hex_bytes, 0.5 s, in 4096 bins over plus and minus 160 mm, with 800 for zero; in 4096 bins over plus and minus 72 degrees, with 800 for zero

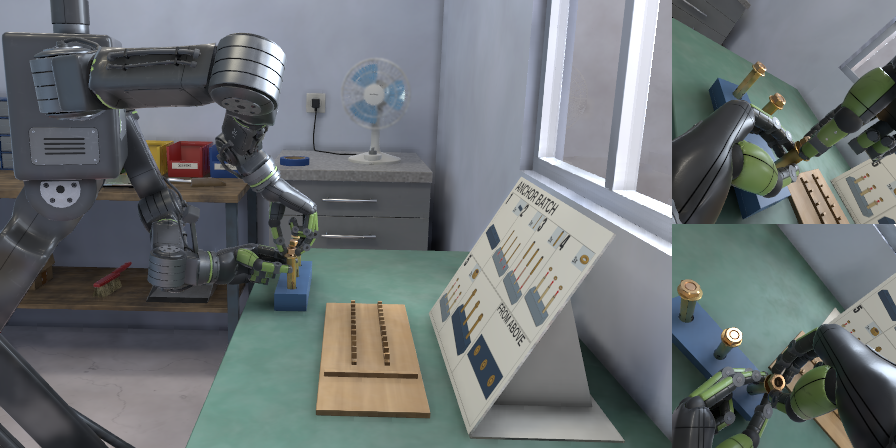R -75 324 1194, -2 100 -1, 96 2 28, 13, tips 14 30 124, 24 60 125, 7 56 126, -10 40 66, -21 39 59. L -84 362 1199, 97 14 -21, -21 1 -98, 12, tips 15 -32 124, 23 -58 125, 7 -59 125, -10 -43 56, -22 -42 51. Base. Camera 441, 0 23 97, 100 -2 0

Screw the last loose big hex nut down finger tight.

82F7F57F480E7FAE2EFFF81D8B37B77F57937CF80379A7D08018007BE80980D7BC7FF7FB800800800800FFF800800800800800800800800800800800800800800800800800800
